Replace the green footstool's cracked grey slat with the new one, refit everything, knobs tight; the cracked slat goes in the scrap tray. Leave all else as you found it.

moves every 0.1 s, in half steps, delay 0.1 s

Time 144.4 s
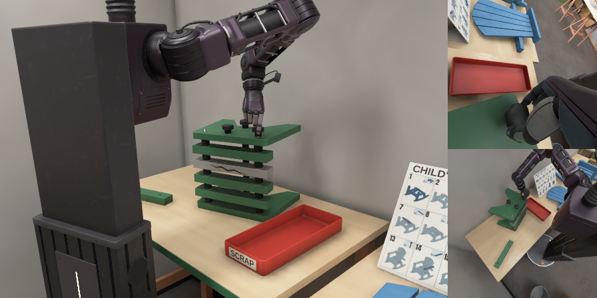C515 R524560539501597526494526404020t512517605i512561605m506538553r491536547l482535543e545481499

R491498501500598500500t501496500i500503500
R492498503500620500500t501494500i500505500m500499502r500500501l500500501e512502475
R495500503500626500500t500496500i500505500m500499505r500499503l500499503e520512462
R495500503500628500500t500498500r501497504l501497504e526526450
R495500503500628500500i501500500m500500505r500499505l500499503e532540437
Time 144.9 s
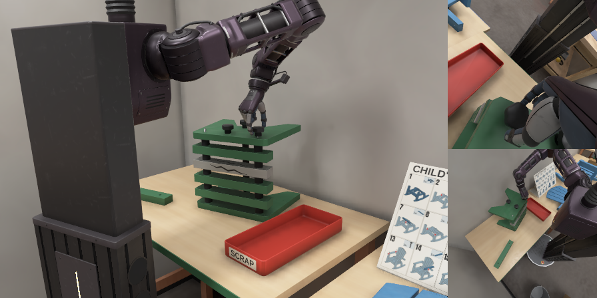C515 R523560540521597515421526445028t513511605i512567605m506537556r491535549l481534544e547481494

R495498503500626500500m500500505e529542433
R498498504500628500500t500501500i500499500r500500502l500500501
R498498504500628500500r500500502l501500501e514516444
R498498504500626500500l501500501e511512449
R499500503500624500500r500500502l500500501
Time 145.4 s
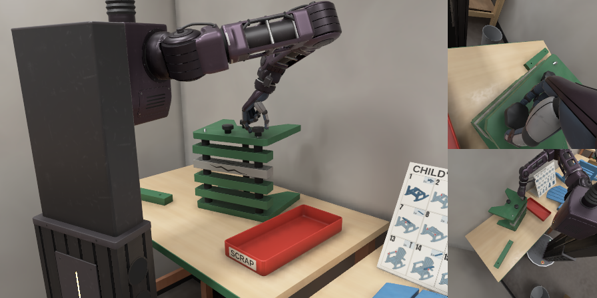C515 R524560540523596487416526547027t513512605i512567605m506537562r492534554l482533547e553489480

R502498503501624502500l500500501e505506465
R501498502501624502500l500500501e507526471
R501500502500626500500l500500501
R503500501500628500500l500500501
R504498502500628500500
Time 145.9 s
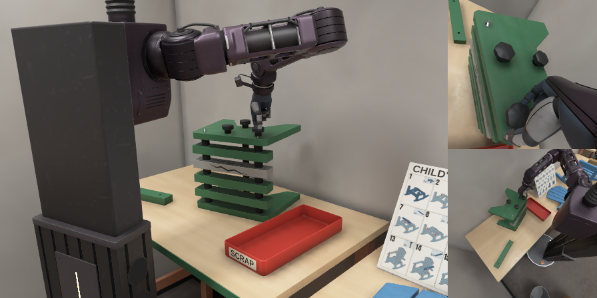C515 R524560540500596474502526596027t513512605i512567605m506537562r492534555l482533549e555493472

R503498501500630500500e493490539
R502500499500628500500l501500501e486468556
R501500497500628500500e475440569
R499498496499630498500e463424579
R499498496499628498500e458428576
